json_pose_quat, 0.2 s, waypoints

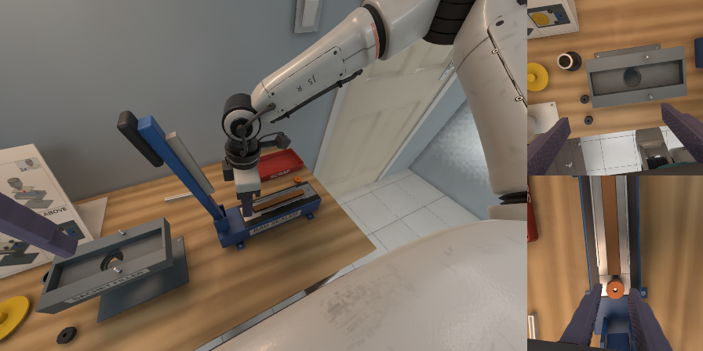R 406 -97 110, 1 5 -100, -98 21 0, 37. L 340 250 272, 0 0 -100, 0 -100 0, 128. Base. Head -24 47. Camera 143 -32 517, 62 -28 -73, -41 -91 0
{"right": {"position": [0.406, -0.097, 0.110], "rotation": [0.016, -0.628, 0.778, 0.016], "gripper": 0.037}, "left": {"position": [0.340, 0.250, 0.272], "rotation": [0.000, -1.000, 0.000, 0.000], "gripper": 0.128}, "base": [0.000, 0.000, 0.000], "head": [-0.418, 0.822]}

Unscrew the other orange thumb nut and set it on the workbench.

{"right": {"position": [0.406, -0.097, 0.104]}, "head": [-0.420, 0.820]}
